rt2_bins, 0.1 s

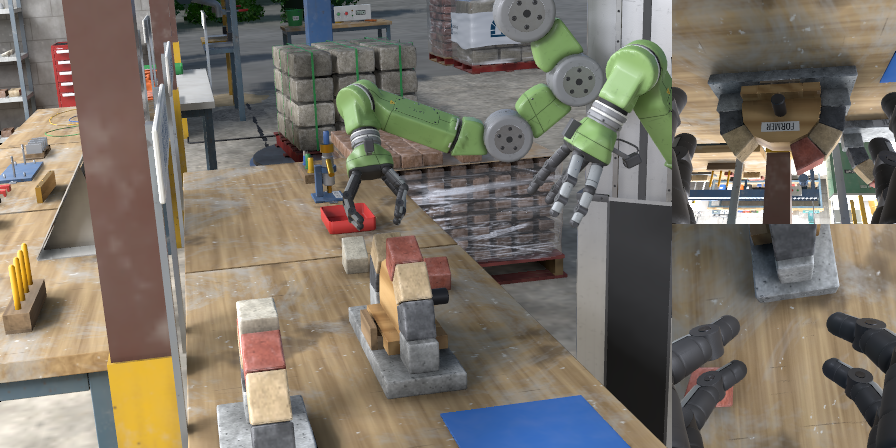R 348 -389 170, 42 38 -82, 61 -79 -6, 58, tips 18 -37 146, 18 37 147, -18 37 147, -18 -37 147. L 401 -12 249, 31 -43 -85, 81 59 0, 126, tips 19 74 147, 18 -74 147, -18 -75 147, -18 74 147. Base. Camera 1828 535 652, -79 -55 -27, -55 83 -6

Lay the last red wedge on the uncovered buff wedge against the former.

0 110 132 118 128 123 126 135 128 128 128 128 128 128 128 128 128 128 128 128 128 128 128 128 128 128 0 128 128 128 128 128 128 128 128 128 128 128 128 128 128 128
